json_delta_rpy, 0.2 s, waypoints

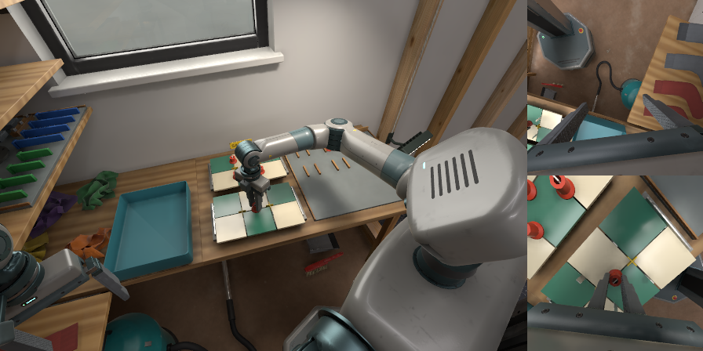R 583 -39 69, 0 0 -100, -99 -14 0, 26. L 435 479 315, 0 0 -100, 0 100 0, 128. Base. Camera 88 289 817, 56 -43 -70, -65 -75 -6

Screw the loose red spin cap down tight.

{"right": {"position": {"x": 0.2, "y": 0.2, "z": 0.2}, "rotation": {"roll": 0.0, "pitch": 0.1, "yaw": -5.8}, "grip": 0.18}, "left": {"position": {"x": 0.2, "y": -0.2, "z": 0.1}}}
